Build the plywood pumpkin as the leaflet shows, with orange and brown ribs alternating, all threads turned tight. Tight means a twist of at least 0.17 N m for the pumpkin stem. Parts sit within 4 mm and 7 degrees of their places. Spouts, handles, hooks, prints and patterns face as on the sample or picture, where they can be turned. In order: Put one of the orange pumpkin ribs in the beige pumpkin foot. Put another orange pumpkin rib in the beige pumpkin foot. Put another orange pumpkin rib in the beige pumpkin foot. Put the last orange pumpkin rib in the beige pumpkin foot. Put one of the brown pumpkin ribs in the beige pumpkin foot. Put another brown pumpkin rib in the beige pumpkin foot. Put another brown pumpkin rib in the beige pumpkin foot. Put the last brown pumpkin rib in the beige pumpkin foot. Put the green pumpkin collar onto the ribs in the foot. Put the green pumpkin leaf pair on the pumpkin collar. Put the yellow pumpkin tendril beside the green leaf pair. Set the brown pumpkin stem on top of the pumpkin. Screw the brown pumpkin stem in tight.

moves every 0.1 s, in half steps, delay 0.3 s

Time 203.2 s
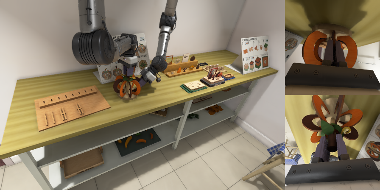C536 R488603443500600500430500571021e467541366 L504625449436574480530500405004e546544524

R500500500500598500500e425508531
R500500500500600500500
R501500499500600500500e432504538
R499500499500600500500
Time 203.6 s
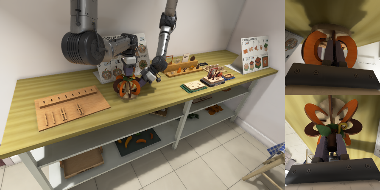C536 R488603443500600500469500595021e456543369 L504624448436574480529500404004e547544524

R500500497499598499500e440502541
R500500500500488500500 L500500500500500500500
hold
hold
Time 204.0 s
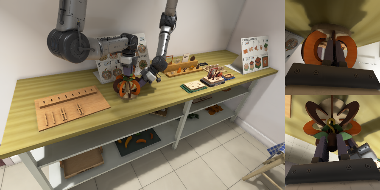C536 R488603443500600501540499592022e441544377 L504624448436574481529500404004e547544523

hold
hold
hold
R499500501500524500500
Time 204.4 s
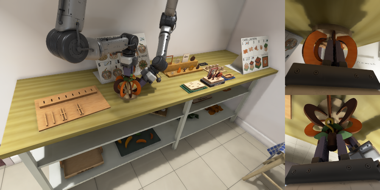C536 R489603443500600500536500593021e442544377 L504625448436574480530500405004e547544524

R499500501500546500500
R499500501500538500500e480498516
hold
hold
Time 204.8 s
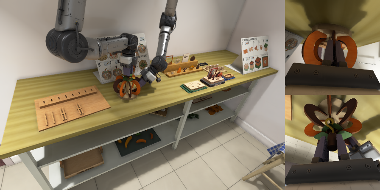C536 R488603443500600500542500591022e441544378 L504625448436574480529500404004e547544524

hold
R499502499500502500513
hold
hold
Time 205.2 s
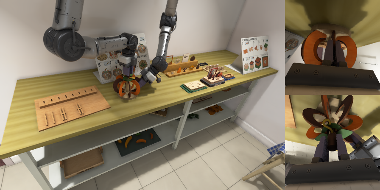C536 R488603443500600501555500583021e438544380 L504625448436574481528500404004e547544523

hold
R500500500500502500500
hold
hold
hold
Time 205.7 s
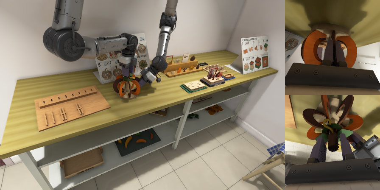C536 R488603443500600500556500583034e438543380 L504625449436574481529500404004e547544523

R500482500500500500516 L500500500500500500526
R500464500501500501500
R500454500505500509500
R501452499512500516500
R506454497516500523500
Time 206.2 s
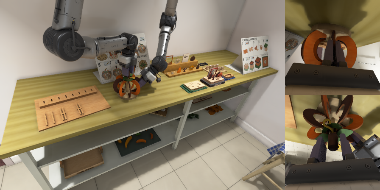C536 R488603443500600500556500583034e438543380 L504625449436574481529500404004e547544523

R506458497519500529500e525502488
R506462497523500531500e529504487
R507462496523500531500e524504491 L503498500
R506468495519500526500 L514494503
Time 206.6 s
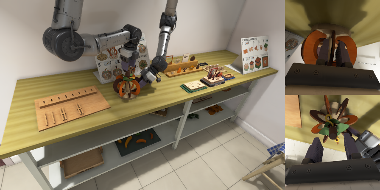C536 R488593443492599507556499583050e439543379 L504625449436574481529500404020e547544523

R506478497513500518500 L528490510
R504490499507500510500 L543484514
L556478519
L561476519
